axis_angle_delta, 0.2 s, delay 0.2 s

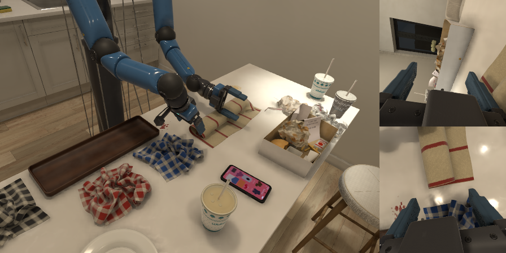R 607 -91 1011, 1 50 -87, 100 -1 0, 94. L 674 123 1019, 99 13 -11, -11 -2 -99, 93. Base. Camera 1044 -642 1560, -49 61 -63, 73 68 9

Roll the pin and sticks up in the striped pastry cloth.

right position: 0.1 0.0 -0.1
left position: 0.7 0.0 -0.1; rotation: -0.18 -0.97 -0.18 0.2; gripper: 9.4
base: 0.0 0.0 0.0
